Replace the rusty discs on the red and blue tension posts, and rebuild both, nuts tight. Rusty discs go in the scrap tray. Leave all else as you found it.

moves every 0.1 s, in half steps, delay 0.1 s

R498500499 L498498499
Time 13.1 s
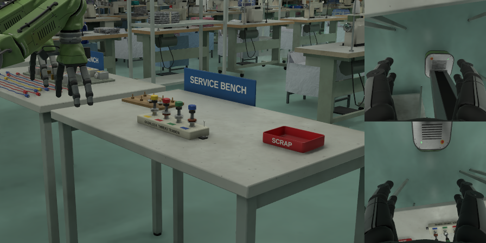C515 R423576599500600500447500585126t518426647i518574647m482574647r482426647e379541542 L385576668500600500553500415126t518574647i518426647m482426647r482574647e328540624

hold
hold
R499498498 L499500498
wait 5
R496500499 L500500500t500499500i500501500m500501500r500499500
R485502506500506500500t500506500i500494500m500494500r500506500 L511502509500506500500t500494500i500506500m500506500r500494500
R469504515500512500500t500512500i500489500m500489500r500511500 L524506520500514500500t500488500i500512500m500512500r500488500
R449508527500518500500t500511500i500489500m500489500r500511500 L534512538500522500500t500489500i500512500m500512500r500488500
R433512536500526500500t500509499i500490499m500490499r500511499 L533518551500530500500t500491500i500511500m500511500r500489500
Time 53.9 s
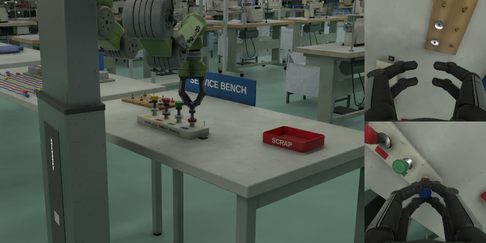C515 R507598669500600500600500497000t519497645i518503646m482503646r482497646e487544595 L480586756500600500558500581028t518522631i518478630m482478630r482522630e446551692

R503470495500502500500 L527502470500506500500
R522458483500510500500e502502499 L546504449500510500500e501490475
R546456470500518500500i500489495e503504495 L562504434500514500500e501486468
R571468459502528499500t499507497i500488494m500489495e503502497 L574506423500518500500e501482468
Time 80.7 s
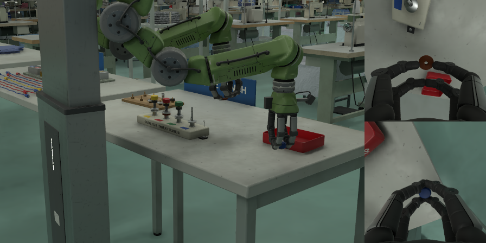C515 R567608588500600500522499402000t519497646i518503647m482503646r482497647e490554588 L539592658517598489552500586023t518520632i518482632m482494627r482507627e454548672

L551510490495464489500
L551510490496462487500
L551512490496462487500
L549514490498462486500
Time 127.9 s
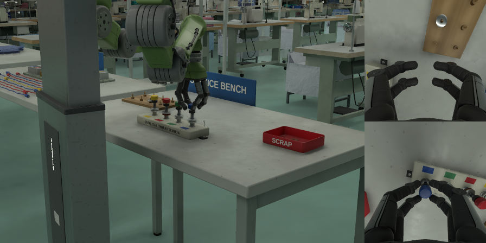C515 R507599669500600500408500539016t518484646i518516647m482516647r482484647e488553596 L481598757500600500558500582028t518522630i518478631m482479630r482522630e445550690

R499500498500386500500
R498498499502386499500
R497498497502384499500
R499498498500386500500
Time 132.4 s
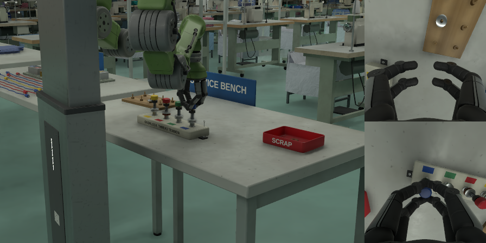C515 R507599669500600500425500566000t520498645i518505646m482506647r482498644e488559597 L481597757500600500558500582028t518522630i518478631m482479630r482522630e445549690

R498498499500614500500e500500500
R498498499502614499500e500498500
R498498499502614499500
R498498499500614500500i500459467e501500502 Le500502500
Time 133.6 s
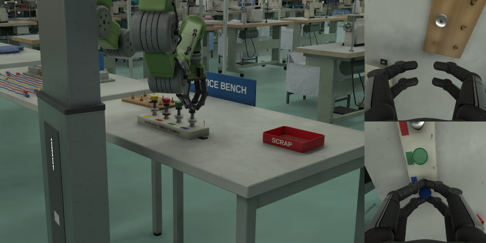C515 R507599669500600501580500560004t519489646i518510645m482510645r482492644e488562598 L481598757500600500558500582028t518522630i518478631m482479630r482522630e445549690

R497500497499388498500i500503500m500503500r500495501
R499500498500386500500t500501500i500499500r500499500
R501498498500386500500m500499500r500502500
R501498498500386500500
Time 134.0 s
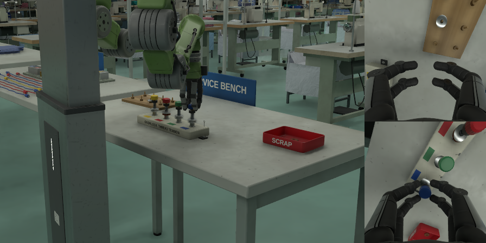C515 R507599669500600500507500600017t518484647i518517646m482517646r482482647e488558597 L481597757500600500558500582028t518522630i518478631m482479630r482522630e445549690

R499500496500386500500
R499500498500386500500
R499500496500386500500
R499498498500384500500
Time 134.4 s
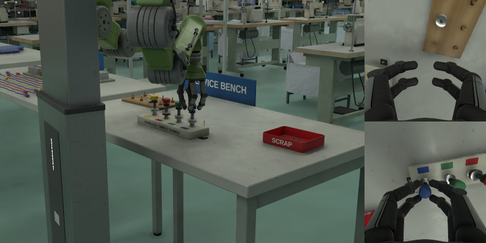C515 R507599669500600500432500573016t518484647i518516646m482516646r482484647e488554596 L481597757500600500558500582028t518522630i518478631m482479630r482522630e445549690

R499498498500384500500
R499498498500386500500
R497500497500386500500
R499500496502386499500
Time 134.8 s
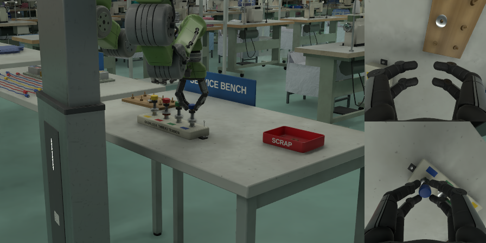C515 R507599669500600500400500509016t518484647i518516646m482516646r482484647e488551596 L481597757500600500558500582028t518522630i518478631m482479630r482522630e445549690

R499498498502386499500
R499498498500386500500e500496500
R498498499500386500500
R499500498500386500500e500500500
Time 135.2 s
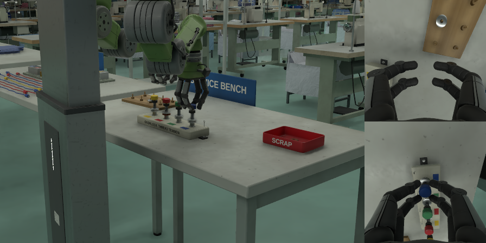C515 R507599669500600500426500433016t518484647i518516646m482516646r482484647e488548595 L481597757500600500558500582028t518522630i518478631m482479630r482522630e445549690

R499500496500386500500
R499500498500386500500e499500498
R499498498502386499500e500506500 Le500500500
R499498498502386499500
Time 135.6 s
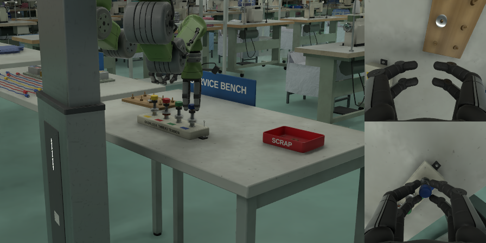C515 R507599669500600500509500400016t518484647i518516646m482516646r482484647e487548595 L481598757500600500558500582028t518522630i518478631m482479630r482522630e445550690

R499498498500386500500
R499500496500384500500
R497500497500386500500
R499498498500390500500t500503500i500497500m500498500r500504500
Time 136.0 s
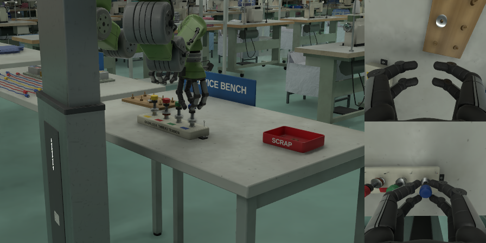C515 R507599669500600500580500439016t518484647i518516646m482516646r482484647e487545595 L481598757500600500558500582028t518522630i518478631m482479630r482522630e445550690

R499498498500414500500t500505500i500495500m500495500r500506500
R499498498500446500500t500505500
R499500496502474499500t500505500i500495500m500495500r500506500
Rt500505500i500495500m500495500r500506500e501546504
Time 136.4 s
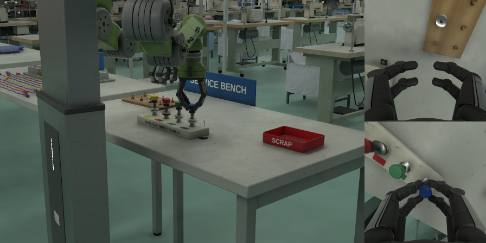C515 R507599669500600500599500489007t518489647i518512647m482512647r482489647e487543594 L481597757500600500558500582028t518522630i518478631m482479630r482522630e445550690

Rt500505500i500495500m500495500r500506499
R499498498500500500500t500505500i500495500m500495500
Rt500502499i500497499r500502499
Rt500513494i500482491m500482491r500519491
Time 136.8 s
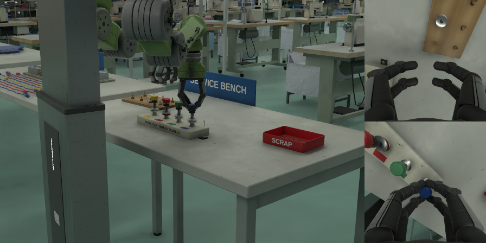C515 R507599669500600500600500491000t518494647i518508647m482508647r482493647e487543594 L481597757500600500558500582028t518522630i518478631m482479630r482522630e445550690

Rt500524485i500466478m500467478r500535477
Rt500525485i500465477m500466477r500536476
Rt499519488i500471481m500472482r500530480
hold
Rr500530480
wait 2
R499498496500516500500e501516502 Le500498500
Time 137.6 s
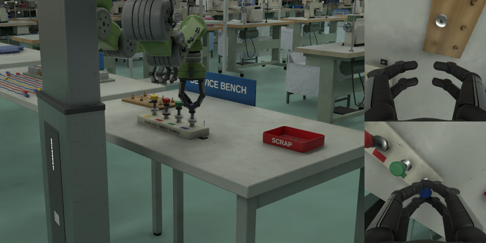C515 R507599669500600500600500490000t519498645i518504645m482503645r482497646e487543594 L481597757500600500558500582028t518522630i518478631m482479630r482522630e445550690

R499498496500538500500
R499498498500570500500
R499498498500596500500t499520488
R499496496500610500500t499523486i500467477m500468478r500534476
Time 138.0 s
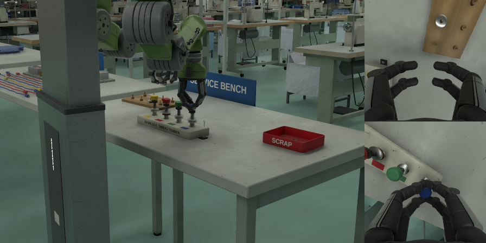C515 R507599669500600500590500456000t519497645i518504645m482504645r482497646e487547595 L481597757500600500558500582028t518522630i518478631m482479630r482522630e445549690

R499498496500614500500t499525483i500464473m500465474r500537472
R499498498500616500500t499528480i500461469m500462470r500540467
R499498498500616500500
R499498496500614500500
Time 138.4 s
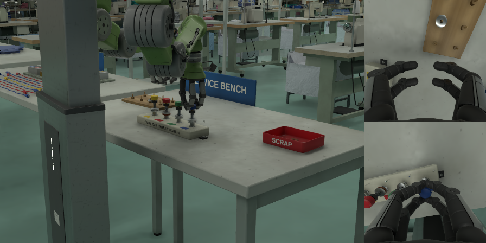C515 R507599669500600500529500404000t519498645i518504645m482503645r482497646e488552595 L481598757500600500558500582028t518522630i518478631m482479630r482522630e445549690

R499496496500614500500t499527481
R499496498500614500500
R499498498500614500500m500463471
R499498496500614500500
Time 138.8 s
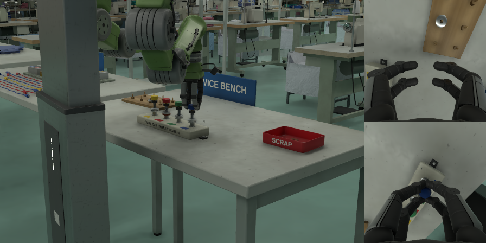C515 R507599669500600500449500414000t519498645i518504645m482503645r482497646e488556596 L481598757500600500558500582028t518522630i518478631m482479630r482522630e445549690

R499496496500614500500
R499496498498614501500e501508504
R499498496498614501500e501498502
R499496496500614500500
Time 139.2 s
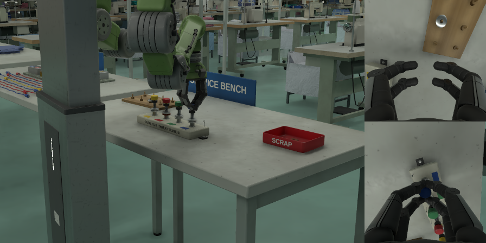C515 R507599669500600500402500479000t519497645i518504645m482503645r482497646e488559597 L481598757500600500558500582028t518522630i518478631m482479630r482522630e445549690

R499496496500614500500e500500500
R499498496500616500500e500498500
R499498496500614500500e500496500
R499496496500614500500e500498500
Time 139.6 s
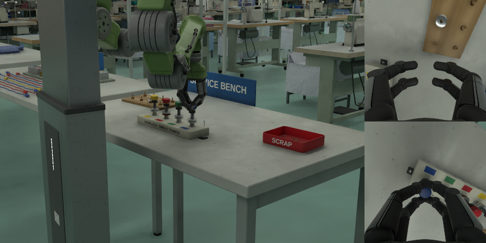C515 R507599669500600500418500558000t519497645i518504645m482503645r482497646e488559597 L481598757500600500558500582028t518522630i518478631m482479630r482522630e445549690

R499496496500614500500e500500500
R499498496500616500500e500500500
R499496496502616499500e500500500
R499496496502614499500e500498500
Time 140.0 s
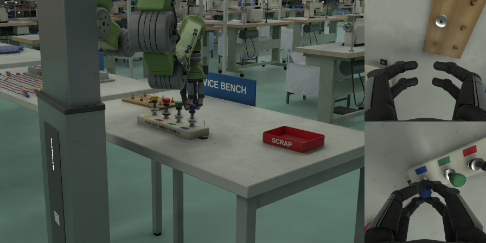C515 R507599669500600500477500597000t519498645i518504645m482503645r482496646e488559597 L481598757500600500558500582028t518522630i518478631m482479630r482522630e445549690

R499498496500614500500
R499498496500614500500
R499496496500610500500i500461470m500464472r500540467e501512504
R499496496502586499500t499518488i500471480m500473482r500530478
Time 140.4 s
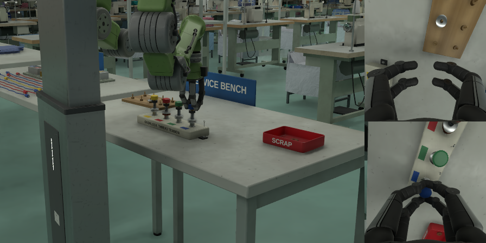C515 R507599669500600500555500583000t519498645i518505646m482503645r482496647e488561598 L481598757500600500558500582028t518522630i518478631m482479630r482522630e445549690

R499498496502552499500t499500497i500493494m500494495r500508493
R499498496500512500500t499488502i500509501m500511502r500490500
R497498497500474500500t499487502i500512501m500513502r500488500
R499496496500432500500t499486503i500514503m500514503r500486502
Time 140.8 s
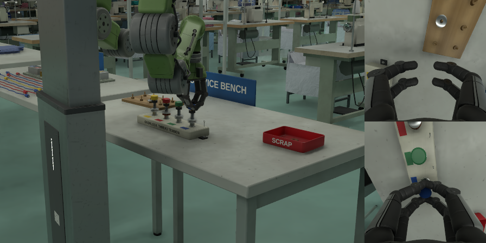C515 R507599669500600500583500556000t519492645i518506645m482506644r482494645e488562598 L481598757500600500558500582028t518522630i518478631m482479630r482522630e445549690

R499498496500402500500i500510502m500510502r500490502
R499498498500388500500t500498501i500503501m500504501r500496501
R499500498500386500500t500501500m500499500r500499500
R499500498500384500500i500498500m500498500r500501500
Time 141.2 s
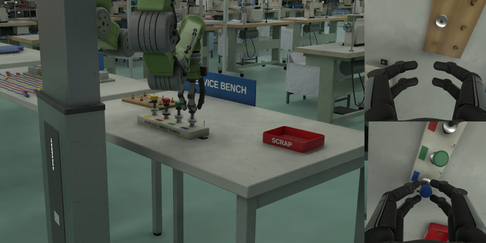C515 R507599668500600500527500596019t518482647i518518647m482518647r482483647e488559597 L481597757500600500558500582028t518522630i518478631m482479630r482522630e445549690

R499500498500386500500
R499498498500386500500r500501500
R499498498500386500500
R499498496500386500500
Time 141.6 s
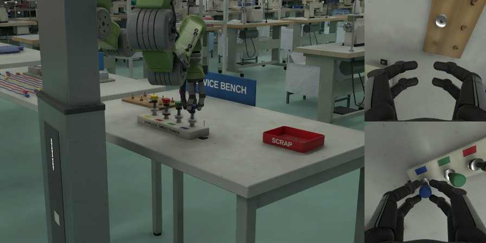C515 R507599669500600500457500590016t518484647i518516647m482516647r482483647e488556596 L481598757500600500558500582028t518522630i518478631m482479630r482522630e445549690

R499498498500386500500
R499500498500386500500
R499500498500386500500
R498498499500386500500
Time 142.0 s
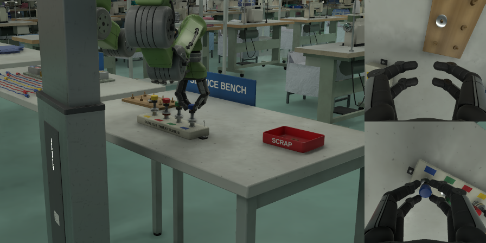C515 R507599668500600500402500520016t518484647i518516647m482516647r482484647e488551595 L481598757500600500558500582028t518522630i518478631m482479630r482522630e445549690

R497498497500386500500
R499498496502386499500
R499500496502386499500e499498498
R499500498500386500500e501502502
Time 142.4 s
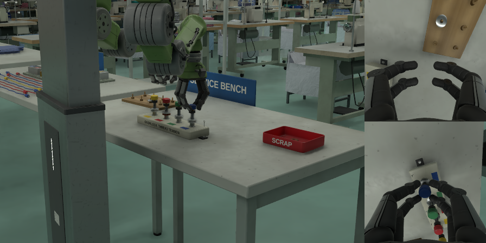C515 R507599668500600500419500441016t518484647i518516647m482516647r482484647e487548595 L481597757500600500558500582028t518522630i518478631m482479630r482522630e445549690

R499500498500384500500e501502502
R499498498500384500500e500500500
R499498498500386500500e500500500
R498498499500386500500e500502500
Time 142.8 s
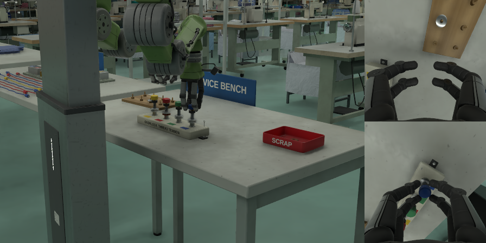C515 R507599668500600500489500401016t518484647i518516647m482516647r482484647e487549595 L481598757500600500558500582028t518522630i518478631m482479630r482522630e445549690

R498498499500386500500
R499500496500386500500
R499498498502386499500
R499500498502386499500
